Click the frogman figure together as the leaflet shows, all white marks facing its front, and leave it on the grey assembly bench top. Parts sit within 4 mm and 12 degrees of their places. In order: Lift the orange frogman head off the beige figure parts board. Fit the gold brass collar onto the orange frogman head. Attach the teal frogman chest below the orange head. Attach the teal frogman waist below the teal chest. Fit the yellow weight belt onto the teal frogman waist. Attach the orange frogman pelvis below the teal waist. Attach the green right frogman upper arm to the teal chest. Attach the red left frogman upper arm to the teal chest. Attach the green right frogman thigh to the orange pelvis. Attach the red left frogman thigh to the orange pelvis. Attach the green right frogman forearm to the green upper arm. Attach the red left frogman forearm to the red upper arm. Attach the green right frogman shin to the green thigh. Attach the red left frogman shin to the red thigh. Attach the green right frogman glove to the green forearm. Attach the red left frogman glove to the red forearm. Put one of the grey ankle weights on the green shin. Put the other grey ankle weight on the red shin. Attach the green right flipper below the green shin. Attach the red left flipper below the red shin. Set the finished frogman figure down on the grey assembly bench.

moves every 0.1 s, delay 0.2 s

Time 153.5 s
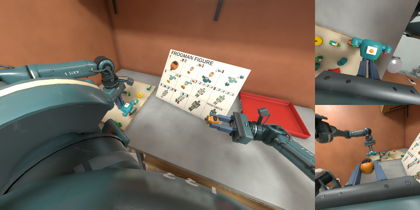C544 R551591329403492524525499597035e597568245 L459606359510599497473500404007e397541313 E547544

L560483477501499503500
L560483478500499503500
L560483478501499503500
L560483477501499503500
L558484477501499503500
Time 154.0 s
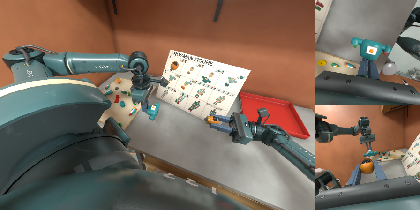C544 R551591329403492524525499597035e597568245 L491598347504600499474500403007e415539336 E547544

L557486479501499503500e570484527
L553490481501499502500e566485518
L543497485
L531504489500500500500
L519507495
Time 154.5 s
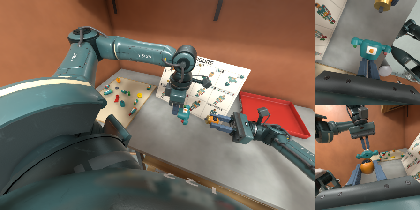C544 R551591329403492524525499597035e597568245 L522590336498600501476500403007e450532354 E547544

L511505498
L504502499
hold
hold
hold
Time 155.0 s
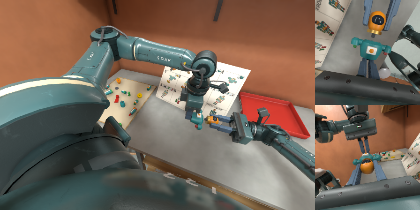C544 R551591329403492524525499597035e597568245 L532592333498600501476500403007e462532355 E547544

L500500500
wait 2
L499499501500498500500
L499498502
L501498501500498500500
L504499500
L505500499
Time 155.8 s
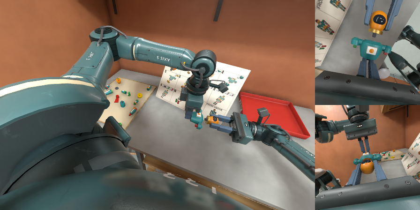C544 R551591329403492524525499597035e597568245 L532592333498600500478500403007e461532355 E547544

L504500499
L503500499
L504500499
L505500498
L506500498
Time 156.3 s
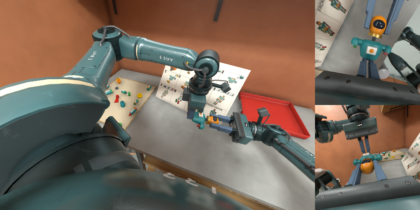C544 R551591329403492524525499597035e597568245 L534592333498600500478500402007e464532355 E547544

hold
hold
hold
R496500501 L504500499500500499500
R493499502 L508501498500500498500
R489499503 L511501497500500497500
